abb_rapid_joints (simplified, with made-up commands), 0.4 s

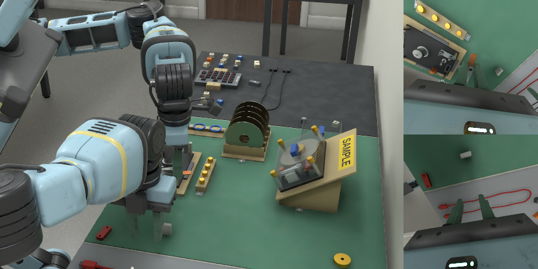R joints 147 54 -113 125 -80 80 -9, 428 -240 76, 0 0 -100, 97 -24 0, 36. L joints 132 5 -93 88 -82 88 86, 482 -47 88, 1 0 -100, 6 -100 0, 15. Torso joints 320. Base. Camera 524 -1041 765, 1 86 -51, 100 -1 0
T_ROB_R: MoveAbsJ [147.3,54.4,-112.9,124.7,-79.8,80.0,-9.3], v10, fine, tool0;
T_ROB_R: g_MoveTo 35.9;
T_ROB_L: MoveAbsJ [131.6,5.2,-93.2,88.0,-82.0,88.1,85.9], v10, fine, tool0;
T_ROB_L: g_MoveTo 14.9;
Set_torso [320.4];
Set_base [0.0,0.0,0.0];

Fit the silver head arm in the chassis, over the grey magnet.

T_ROB_R: MoveAbsJ [143.6,39.6,-111.3,116.6,-79.0,76.1,-2.6], v300, fine, tool0;
T_ROB_L: MoveAbsJ [131.5,18.2,-92.8,105.4,-82.4,88.1,74.3], v300, fine, tool0;
T_ROB_L: g_MoveTo 0.0;
